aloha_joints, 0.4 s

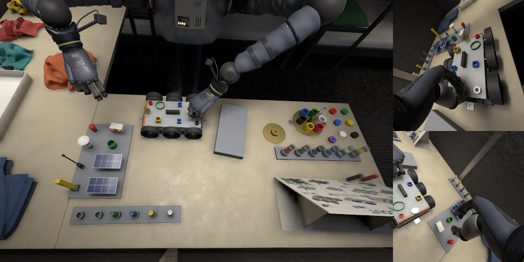R joints 98 77 -81 119 89 -69 20, 482 -290 243, -1 0 -100, 91 42 0, 25, tips 15 27 124, 24 67 125, 6 67 125, -10 40 66, -21 39 59. L joints 118 28 -138 120 59 -17 52, 448 43 77, 0 0 -100, -50 87 -1, 18, tips 16 -30 124, 24 -64 125, 6 -63 125, -10 -42 56, -22 -42 51. Torso joints 701. Base. Camera 883 -7 744, -46 6 -89, 1 100 6
[2.068, 0.494, -2.412, 2.096, 1.038, -0.304, 0.907, 0.19, 0.016, -0.030, 0.124, 0.024, -0.064, 0.125, 0.006, -0.063, 0.125, -0.010, -0.042, 0.056, -0.022, -0.042, 0.051, 1.717, 1.340, -1.409, 2.076, 1.550, -1.207, 0.340, 0.26, 0.015, 0.027, 0.124, 0.024, 0.067, 0.125, 0.006, 0.067, 0.125, -0.010, 0.040, 0.066, -0.021, 0.039, 0.059, 0.701, 0.000, 0.000, 0.000]

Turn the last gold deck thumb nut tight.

[2.017, 0.536, -2.337, 2.114, 1.024, -0.410, 0.941, 0.27, 0.016, -0.025, 0.124, 0.024, -0.068, 0.125, 0.005, -0.067, 0.125, -0.011, -0.043, 0.056, -0.021, -0.041, 0.051, 1.719, 1.338, -1.407, 2.075, 1.551, -1.210, 0.341, 0.26, 0.015, 0.027, 0.124, 0.024, 0.067, 0.125, 0.006, 0.067, 0.125, -0.010, 0.040, 0.066, -0.021, 0.039, 0.059, 0.700, 0.000, 0.000, 0.000]
